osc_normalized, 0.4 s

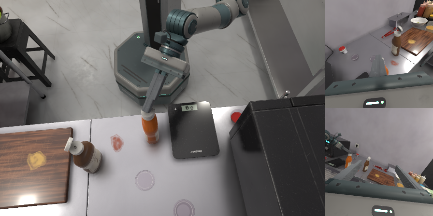R 554 -28 1188, 58 81 -7, 80 -56 20, 128. L 564 546 1022, 83 18 -53, 20 -98 -1, 0. Camera 760 788 1650, -32 -30 -90, -64 77 -3

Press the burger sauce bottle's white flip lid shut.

[-0.002, 0.001, 0.001, 0.000, 0.000, 0.000, -1.00, -0.003, -0.001, -0.030, 0.000, 0.000, 0.000, 1.00]
